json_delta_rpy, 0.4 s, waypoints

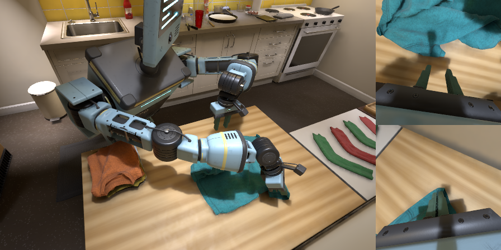R 766 72 27, 54 21 -82, 35 -94 -1, 2. L 445 120 111, -1 0 -100, -44 -90 0, 36. Base. Camera 704 -424 648, -46 57 -68, 75 66 4

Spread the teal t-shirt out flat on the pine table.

{"right": {"position": {"x": 0.1, "y": 0.1, "z": 0.4}, "rotation": {"roll": 0.2, "pitch": -0.7, "yaw": -0.4}, "grip": 0.00}, "left": {"position": {"x": 11.3, "y": -8.4, "z": -43.3}, "rotation": {"roll": -0.1, "pitch": -0.2, "yaw": -3.8}}}
